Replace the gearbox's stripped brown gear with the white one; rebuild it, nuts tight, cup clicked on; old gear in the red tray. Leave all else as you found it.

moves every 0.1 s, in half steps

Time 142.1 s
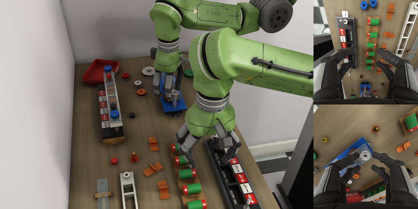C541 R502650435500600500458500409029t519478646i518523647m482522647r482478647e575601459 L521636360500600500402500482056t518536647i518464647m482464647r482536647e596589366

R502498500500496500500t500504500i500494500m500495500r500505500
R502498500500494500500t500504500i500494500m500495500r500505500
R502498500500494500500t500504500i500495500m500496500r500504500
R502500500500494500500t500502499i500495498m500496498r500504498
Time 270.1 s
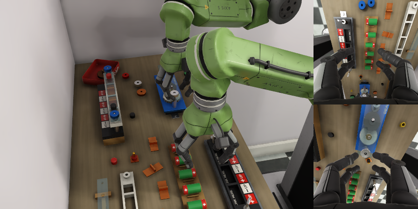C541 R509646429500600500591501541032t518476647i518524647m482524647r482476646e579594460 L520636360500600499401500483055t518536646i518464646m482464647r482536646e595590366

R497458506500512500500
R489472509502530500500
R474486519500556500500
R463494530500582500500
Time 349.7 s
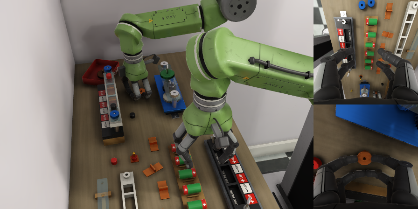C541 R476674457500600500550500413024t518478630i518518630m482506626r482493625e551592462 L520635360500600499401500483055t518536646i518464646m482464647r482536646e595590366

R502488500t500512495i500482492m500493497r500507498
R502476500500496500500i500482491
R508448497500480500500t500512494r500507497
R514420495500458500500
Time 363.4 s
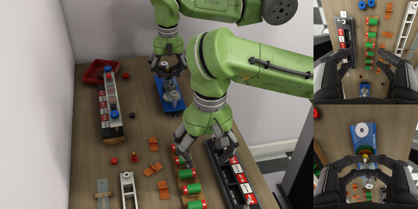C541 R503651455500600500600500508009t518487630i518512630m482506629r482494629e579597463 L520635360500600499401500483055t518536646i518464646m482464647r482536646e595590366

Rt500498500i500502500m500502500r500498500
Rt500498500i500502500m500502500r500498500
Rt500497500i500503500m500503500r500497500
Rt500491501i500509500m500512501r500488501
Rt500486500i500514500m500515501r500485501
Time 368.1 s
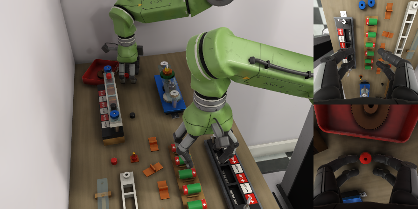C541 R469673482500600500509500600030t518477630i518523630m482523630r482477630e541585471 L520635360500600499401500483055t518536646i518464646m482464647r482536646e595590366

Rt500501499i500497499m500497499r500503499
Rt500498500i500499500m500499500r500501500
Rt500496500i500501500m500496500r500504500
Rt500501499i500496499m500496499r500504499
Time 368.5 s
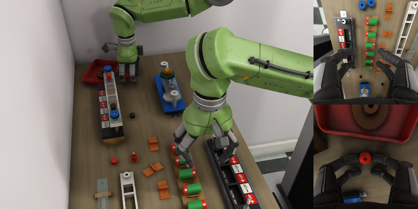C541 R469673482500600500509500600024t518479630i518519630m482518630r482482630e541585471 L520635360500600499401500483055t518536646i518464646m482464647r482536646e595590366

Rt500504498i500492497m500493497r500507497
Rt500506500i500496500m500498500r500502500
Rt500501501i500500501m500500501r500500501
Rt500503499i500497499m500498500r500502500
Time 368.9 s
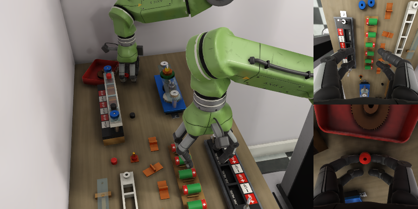C541 R469673482500600500509500600020t518481631i518517631m482513630r482487630e541585471 L520635360500600499401500483055t518536646i518464646m482464647r482536646e595590366

Rt500504497i500492495m500494497r500506497
Rt500506497i500490495m500493496r500507496
R502494500t500507497i500489495m500493497r500507497
R502486500
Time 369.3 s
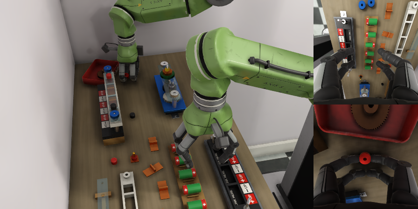C541 R469673482500600500509500600018t518482630i518516629m482507627r482493626e541585471 L520635360500600499401500483055t518536646i518464646m482464647r482536646e595590366

R508464497500496500500i500490496
R517432490500488500500t500507497
R538408480500480500500
R565398466500474500500
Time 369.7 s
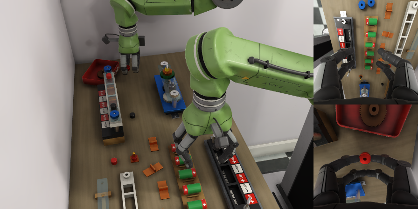C541 R472661481500600500502500600018t518482630i518516630m482507627r482494627e548587470 L519636360500600499401500483055t518536646i518464646m482464647r482536646e595590366

R586400453500470500500
R597410446500468498500
R603424442500468498500
R607436439500468496500i500491497m500499500r500501500
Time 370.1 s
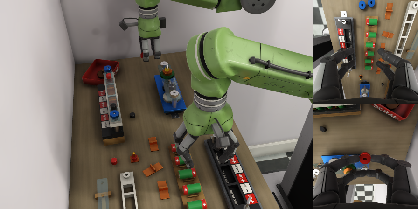C541 R490642471498600500481499598018t519482630i518516630m482507627r482494627e568589465 L520635360500600499401500483055t518536646i518464646m482464647r482536646e595590366

R595456446500470496500
R574482459500474496500t500506497
R546510475500482498500i500491496m500499500r500501500
R521530488t500505498i500492496m500500501r500500501
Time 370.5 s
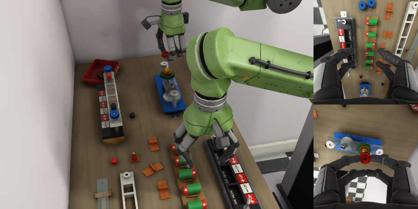C541 R506638462499600501464499593018t519482630i518517631m482507627r482493627e582589464 L520635360500600499401500483055t518536646i518464646m482464647r482536646e595590366

R506532497
R502518500498500498500t500504498i500493497m500501500r500499500
Rt500504498i500494497m500501500r500499500
Rt500503498m500502500r500498500
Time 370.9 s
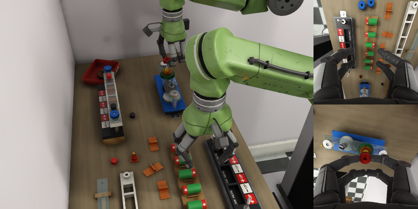C541 R506642462500600500463500593018t519482631i518517631m482508628r482492628e583590464 L519636360500600499401500483055t518536646i518464646m482464647r482536646e595590366

Ri500495498
Rt500504498i500493497m500499500r500501500
Rt500506497i500490495m500497498r500503498
Rt500507497i500489495m500495498r500505498
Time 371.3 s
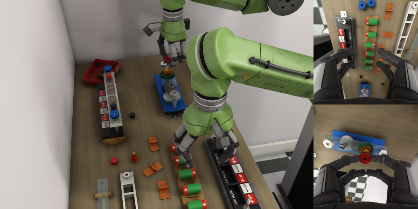C541 R506642462500600500463500593018t519482630i518516631m482508628r482492628e583590464 L520635360500600499401500483055t518536646i518464646m482464647r482536646e595590366

hold
Ri500490495r500502499
Ri500491496m500499499
R502500500t500505498i500492497m500501500r500499500
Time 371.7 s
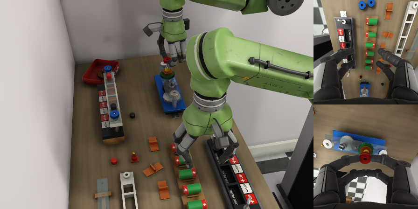C541 R506642462500600500463500593018t519482631i518516631m482506627r482493627e583590464 L520636360500600499401500483055t518536646i518464646m482464647r482536646e595590366

R502504502i500493497
R502508502t500504498i500494497m500501501r500498501
R502512502m500501501
R502510502
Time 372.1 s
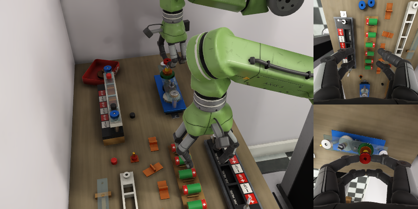C541 R506644462500600500463500593018t519482631i518517631m482508628r482492628e583591464 L520635360500600499401500483055t518536646i518464646m482464647r482536646e595590366

R502506500
Rt500505498i500493497m500499500r500501500
Ri500492496m500499499r500501499
Rr500502499
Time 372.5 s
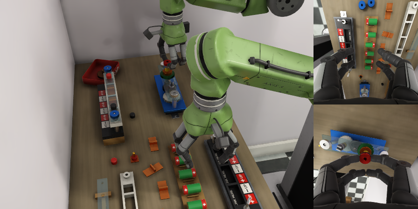C541 R506645462500600500463500593018t519482631i518517631m482508628r482492628e583591464 L520635360500600499401500483055t518536646i518464646m482464647r482536646e595590366

R502502502r500501499
R502508502i500493497
R502508500
R502504500
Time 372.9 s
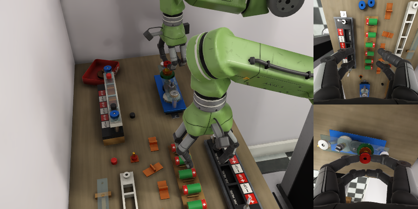C541 R506646462500600500463500593018t519482631i518516631m482507628r482493627e583591464 L520636360500600499401500483055t518536646i518464646m482464647r482536646e595590366

hold
hold
hold
R503500492500550500500
R505500485500598500500
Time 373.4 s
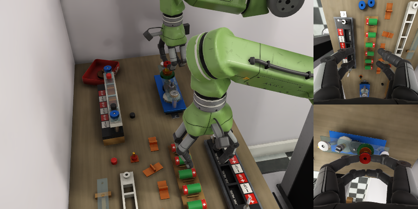C541 R506646461500600500474500596018t519482631i518516631m482507628r482493627e583591464 L520636360500600499401500483055t518536646i518464646m482464647r482536646e595590366

R502500482500624500500
R498500480500624500500t500506497i500491496m500499500r500501500
R494500482500626500500
R490500485500626500500i500492496
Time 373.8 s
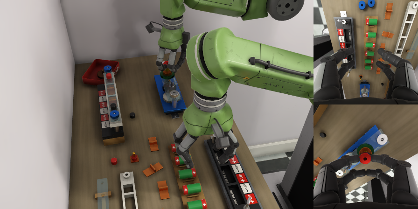C541 R506646457500600500557500582018t519482631i518516631m482507628r482493628e582594464 L520636360500600499401500483055t518536646i518464646m482464647r482536646e595590366

R487500487500626500500
R485500491500626500500i500493497
R483500496500626500500t500505498
R482500500500626500500r500499500
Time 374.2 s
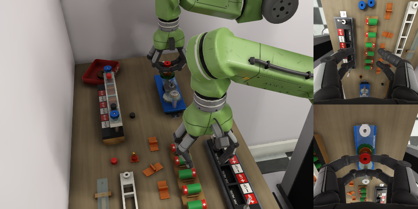C541 R503646455500600501600500508018t519482631i518516631m482507628r482493628e578596463 L520636360500600499401500483055t518536646i518464646m482464647r482536646e595590366

R482498504498626500500m500501500
R485498508498626500500
R487500513500624500500
R489500515500624500500m500499500r500501500
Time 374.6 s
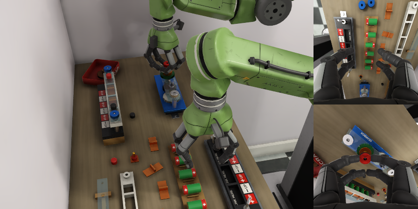C541 R499646457500600500569500428018t519482631i518517631m482508628r482492628e575597463 L520636360500600499401500483055t518536646i518464646m482464647r482536646e595590366

R494500517500624500500i500492496m500498499r500502499
R496498518500626500500t500506497i500491496
R502498520500626500500
R506498520500626500500t500505498i500492497
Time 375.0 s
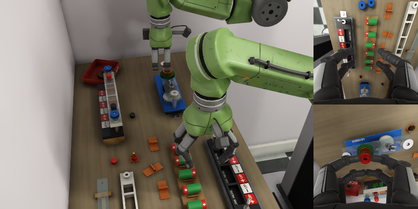C541 R497646460500600500488500401018t519482631i518517631m482507628r482493627e573598463 L520636360500600499401500483055t518536646i518464646m482464647r482536646e595590366

R510500519500626500500
R514500517500624500500m500501500r500500501
R517498514500624500500i500493497
R519498510500626500500t500504498r500499500
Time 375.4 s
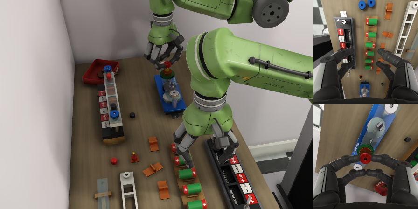C541 R500646464500600500415500447018t519483631i518517631m482508628r482493628e575599464 L520635360500600499401500483055t518536646i518464646m482464647r482536646e595590366

R521500506500626500500
R522500502502624500500t500503498i500493497r500499500
R522500498502624500500t500504498
R520498494500618500500t500505498i500491496m500499500r500501500
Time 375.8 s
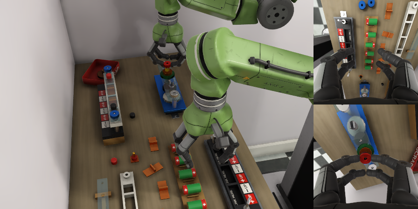C541 R503646464500600500405500532018t519483631i518517631m482508628r482492628e579601464 L520635360500600499401500483055t518536646i518464646m482464647r482536646e595590366

R514498495500576500500t500505497i500490495m500498499r500502499
R506500497500532500500t500506497m500497499r500503499
Rm500498499r500502499
R502498502t500505498i500491497m500499500
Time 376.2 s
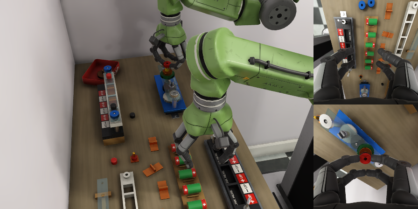C541 R505646464500600500422500562018t519483631i518517630m482507627r482493628e580601464 L520635360500600499401500483055t518536646i518464646m482464647r482536646e595590366

Rt500504498i500494498r500501500
R502498502500496500500t500501499i500498499r500501500
R500500502500488500500t500499500i500500499m500501500r500499500
R494500505500448500500t500499500i500501500
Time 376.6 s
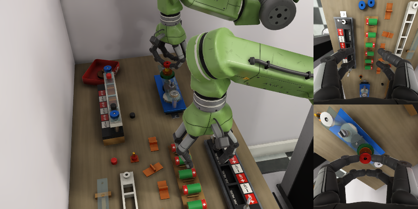C541 R505646464500600500418500557020t519481631i518518631m482507628r482493628e580601464 L520636360500600499401500483055t518536646i518464646m482464647r482536646e595590366

R488498505500404500500t500498500i500502500m500502500r500498500
R484498504500380500500t500498500i500502500m500503500r500497500
R482498502498376500500t500495499i500505499m500508500r500492500
R484498498500376500500i500506499m500512501r500488501
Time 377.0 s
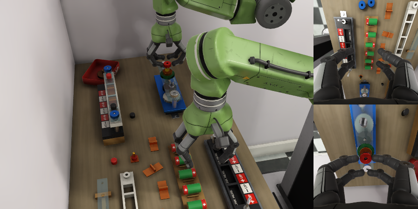C541 R501646465500600500403500478028t519477631i518522631m482512628r482488628e577600464 L520635360500600499401500483055t518536646i518464646m482464647r482536646e595590366

R483498494500374502500t500499500i500504500m500511502r500489502
R487498487500374502500i500501500m500507502
R488498485500374500500i500498500m500504502r500496502
R492498483500376500500
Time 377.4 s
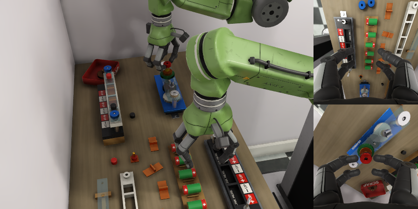C541 R498646462500600500456500410030t519477631i518523630m482521630r482478630e574599464 L520635360500600499401500483055t518536646i518464646m482464647r482536646e595590366

R496498480500376500500
R502500480500376500500
R506500481500374500500
R508498483500374500500
